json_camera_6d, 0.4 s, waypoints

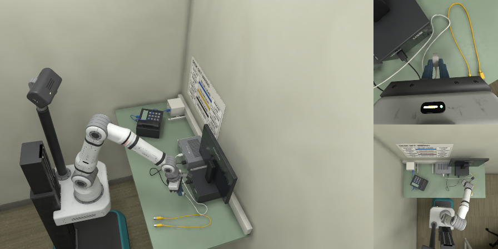R -33 358 1591, 23 74 63, -19 67 -71, 15. Base. Camera 1458, 10 -71 -70
{"arm": {"position": [-0.033, 0.358, 1.591], "rotation": [0.954, -0.049, -0.296, -0.187, 0.674, -0.714], "gripper": 0.015}, "base": [0.000, 0.000, 0.000]}

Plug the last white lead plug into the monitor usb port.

{"arm": {"position": [-0.014, 0.366, 1.612], "rotation": [0.962, -0.255, -0.092, 0.120, 0.706, -0.698], "gripper": 0.008}, "base": [0.000, 0.000, 0.000]}
